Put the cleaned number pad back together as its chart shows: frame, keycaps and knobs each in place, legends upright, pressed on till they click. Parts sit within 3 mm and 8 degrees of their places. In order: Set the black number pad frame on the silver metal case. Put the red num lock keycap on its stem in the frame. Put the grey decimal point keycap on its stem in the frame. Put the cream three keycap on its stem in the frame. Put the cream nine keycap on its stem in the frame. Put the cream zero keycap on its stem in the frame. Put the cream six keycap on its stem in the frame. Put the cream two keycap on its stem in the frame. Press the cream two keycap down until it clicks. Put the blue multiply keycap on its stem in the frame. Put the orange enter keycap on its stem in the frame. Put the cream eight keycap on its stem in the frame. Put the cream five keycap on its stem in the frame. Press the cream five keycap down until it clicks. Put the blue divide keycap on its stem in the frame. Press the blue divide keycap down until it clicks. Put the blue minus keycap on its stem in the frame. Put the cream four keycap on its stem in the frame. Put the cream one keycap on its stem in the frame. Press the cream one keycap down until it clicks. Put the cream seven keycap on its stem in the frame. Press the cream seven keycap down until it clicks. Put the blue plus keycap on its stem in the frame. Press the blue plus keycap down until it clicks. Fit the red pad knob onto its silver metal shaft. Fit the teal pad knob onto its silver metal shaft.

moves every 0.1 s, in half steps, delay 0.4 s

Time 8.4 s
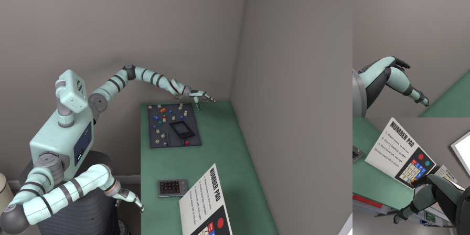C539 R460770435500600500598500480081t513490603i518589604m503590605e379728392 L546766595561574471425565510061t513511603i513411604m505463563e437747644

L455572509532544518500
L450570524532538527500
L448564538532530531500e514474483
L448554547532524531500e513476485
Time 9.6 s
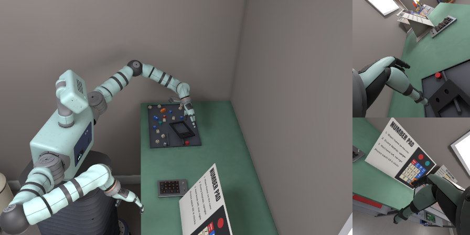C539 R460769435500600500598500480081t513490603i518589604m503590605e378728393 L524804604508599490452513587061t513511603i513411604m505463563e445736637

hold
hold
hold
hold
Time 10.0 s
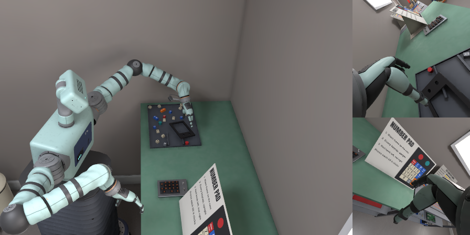C539 R460769435500600500598500480081t513490603i518589604m503590605e378728393 L521805608503600495453505588061t513511603i513411604m505463563e445735636

L496494499
hold
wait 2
L498506499498500506500t500495501i500504501
L499516497498500512500t500491500i500509499
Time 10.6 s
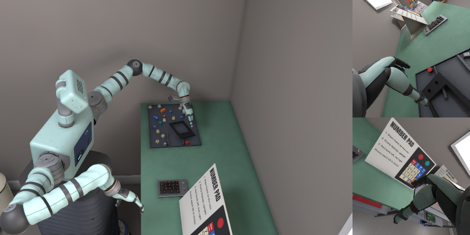C539 R460769435500600500598500480081t513490603i518589604m503590605e378728393 L521805608503600495453506588061t513511603i513411604m505463563e444735636

L501520498497500516500t500489496i500512495
L500522500497500518500t500487489i500514487
L500520500497500516500t500487491i499510493
L501514498498500512500t501485498i501512498m500500498
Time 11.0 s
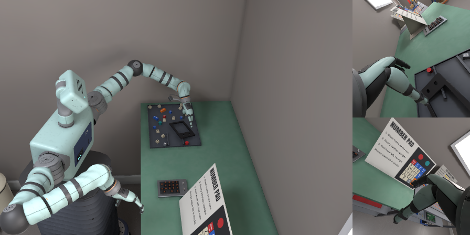C539 R460769435500600500598500480081t513490603i518589604m503590605e378728392 L521806608500600494452505588057t513508604i513414605m505463563e445735636

L498506499t500500497i500500497m500500499
Lt500499498i500500499
Lt500491496i501509497m500500499
Lt499502497i499498498m500500501
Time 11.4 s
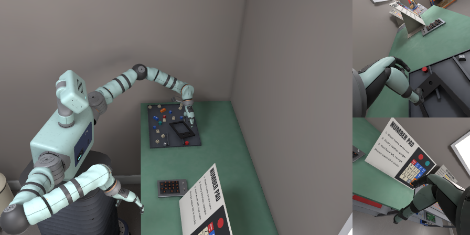C539 R460769435500600500598500480081t513490603i518589604m503590605e378728393 L521811607487599492452501588032t513492595i513430595m505463563e451739632

R498500499 L498498499t500498500i500503498m499500500
R500512500e510524495 L498510499t500505498i499495498m500500501e504520501
R501528498e515550492 L498528499501502503500t500504499i500496499e502548513
R501538498e515562492 L500540500t500504498e498566520
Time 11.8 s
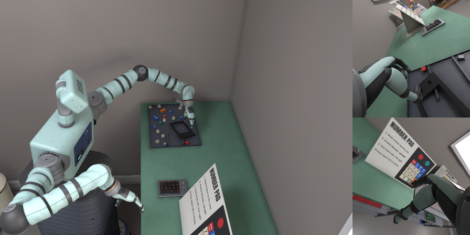C539 R460769435500600500598500480081t513490603i518589604m503590605e378728392 L521812607486599492452500588023t513485594i514437594m505463561e452740631

R500536500e513560493 L500536500e493566521
R496526501e510550495 L498522499e489556522
R491506501e506532495 L496502501499498497500e490538518
Le493518508
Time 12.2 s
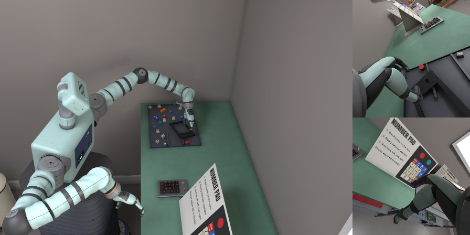C539 R460774434499600500598500480081t513490603i518589604m503590605e380734392 L521817607484598492453499588029t513489592i513432592m505463562e453745632

hold
hold
hold
hold
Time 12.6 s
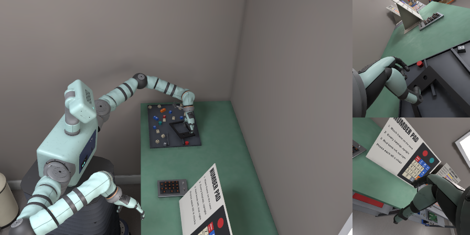C539 R461779435500600500598500480081t513490603i518589604m503590605e381744390 L522822607485599492452500588032t513491591i513431592m505463562e450756637

Le506490494
Le512480489
Le512476487
Re504500501 Le514478483
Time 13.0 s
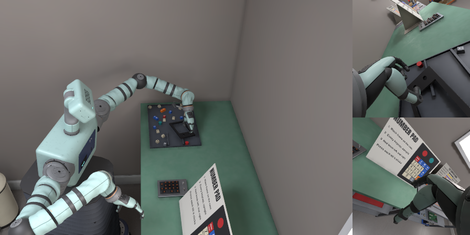C539 R460779435500600500598500480081t513490603i518589604m503590605e381744390 L521822607485599492452500588032t513491591i513430592m505463562e450757637

Le514478481
Le515478479
Le518472476
Le518476476
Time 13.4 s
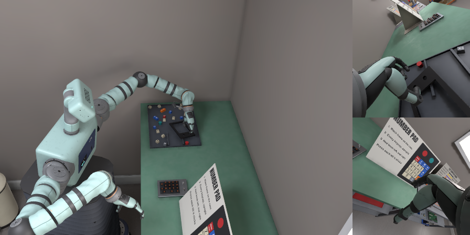C539 R460779435500600500598500480081t513490603i518589604m503590605e381744390 L521821607485599492452500588032t513491591i513430592m505463562e451753636

hold
hold
hold
hold
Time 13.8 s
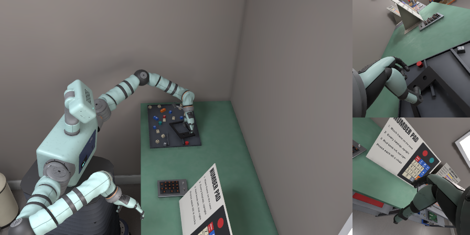C539 R460779435500600500598500480081t513490603i518589604m503590605e381744390 L522821607485599492452500588032t513491591i513430592m505463562e453748632

L496504499
L494512498
L495524496502498501500
L495532496e506522502
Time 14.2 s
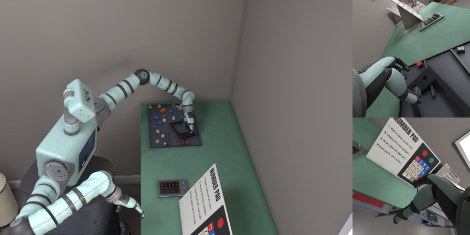C539 R460779435500600500598500480081t513490603i518589604m503590605e381743390 L521822607485599492452500588032t513491591i513430592m505463562e454746630

L496532499e505528506
L497526501
L498516499
L498506499
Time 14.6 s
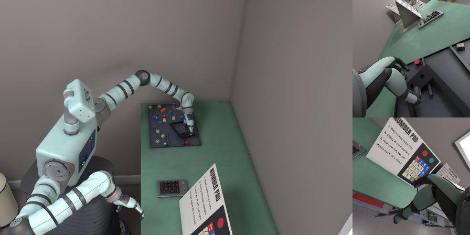C539 R460779435500600500598500480081t513490603i518589604m503590605e381743390 L521826607485599493452499587032t513491591i513430592m505463562e455747630

L498502499
L498500499
hold
hold
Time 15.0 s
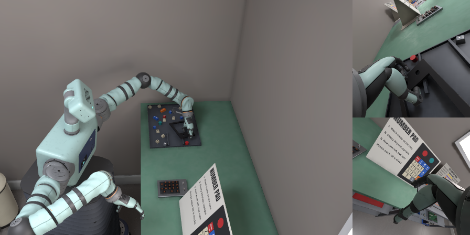C539 R460779435500600500598500480081t513490603i518589604m503590605e381743390 L521832607485599492452499587032t513491591i513430592m505463562e456751631

Lt500497500i500502500
Lt500495500i500505500
hold
Li501505500
Lt501496500i501505500
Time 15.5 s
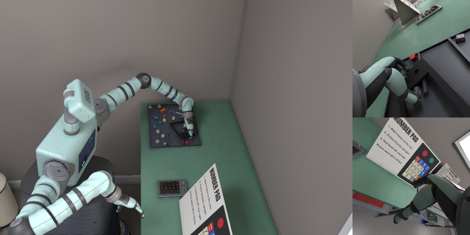C539 R460779435500600500598500480081t513490603i518589604m503590605e381743390 L521832607485599493451499587032t513491591i513431592m505463562e456752631

Lt500498500i500501500
Lt500499499i500502499
Lt500497499i500504498m500500498
Lt500495499i501507498m500500497
Li501506498
